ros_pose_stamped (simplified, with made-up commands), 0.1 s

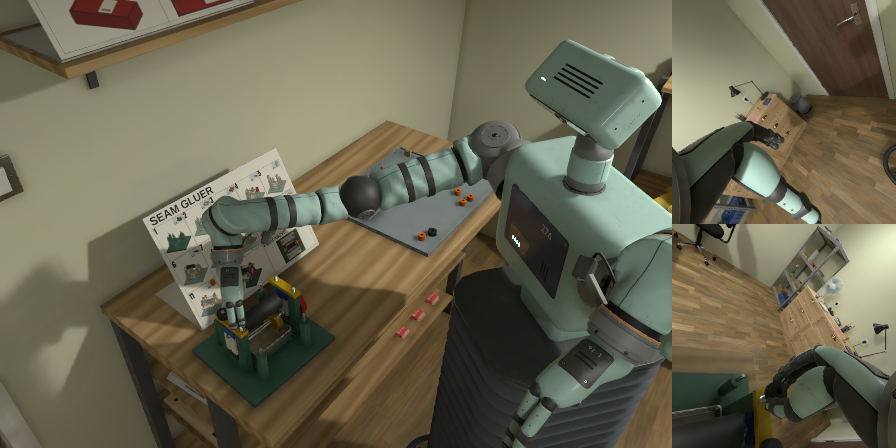R 629 -113 181, 0 0 -100, 16 99 0, 18, tips 13 23 104, 20 54 106, 6 55 105. L 318 392 476, 0 0 -100, -94 -34 0, 81, tips 13 10 103, 18 -89 104, 3 -90 105. Base. Camera 608 659 992, -18 -77 -61, -97 23 0
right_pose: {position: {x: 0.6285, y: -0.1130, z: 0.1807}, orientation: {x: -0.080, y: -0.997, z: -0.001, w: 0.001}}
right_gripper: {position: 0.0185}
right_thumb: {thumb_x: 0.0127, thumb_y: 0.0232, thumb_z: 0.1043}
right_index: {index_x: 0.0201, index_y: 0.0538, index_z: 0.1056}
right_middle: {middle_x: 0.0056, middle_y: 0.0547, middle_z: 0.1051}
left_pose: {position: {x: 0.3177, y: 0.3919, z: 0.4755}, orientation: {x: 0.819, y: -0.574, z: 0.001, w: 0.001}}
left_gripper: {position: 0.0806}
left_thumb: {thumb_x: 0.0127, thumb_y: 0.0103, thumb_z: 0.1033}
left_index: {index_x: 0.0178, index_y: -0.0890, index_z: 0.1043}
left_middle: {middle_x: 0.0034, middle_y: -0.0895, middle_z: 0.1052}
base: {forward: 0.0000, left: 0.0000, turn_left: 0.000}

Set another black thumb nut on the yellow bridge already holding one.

right_pose: {position: {x: 0.6291, y: -0.1127, z: 0.1791}, orientation: {x: -0.080, y: -0.997, z: -0.001, w: 0.002}}
right_gripper: {position: 0.0037}
right_thumb: {thumb_x: 0.0144, thumb_y: 0.0388, thumb_z: 0.0997}
right_index: {index_x: 0.0189, index_y: 0.0455, index_z: 0.1032}
right_middle: {middle_x: 0.0052, middle_y: 0.0476, middle_z: 0.1025}
left_pose: {position: {x: 0.3176, y: 0.3919, z: 0.4755}, orientation: {x: 0.819, y: -0.574, z: 0.001, w: 0.000}}
base: {forward: -0.0002, left: 0.0001, turn_left: 0.000}
